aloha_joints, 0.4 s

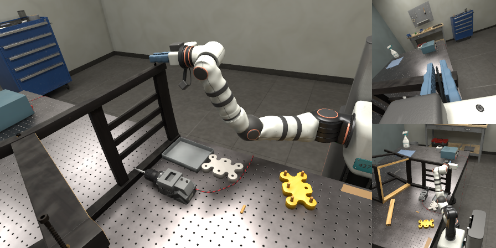R joints 93 53 64 -35 -74 14, 258 -704 355, 6 -99 -11, -100 -6 -3, 15. Torso joints 489. Camera 876 -182 627, -68 -47 -56, -51 86 -10
[1.618, 0.924, 1.112, -0.612, -1.299, 0.245, 0.15, 0.489]

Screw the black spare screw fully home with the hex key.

[1.602, 0.937, 1.129, -0.598, -1.305, 0.247, 0.14, 0.489]
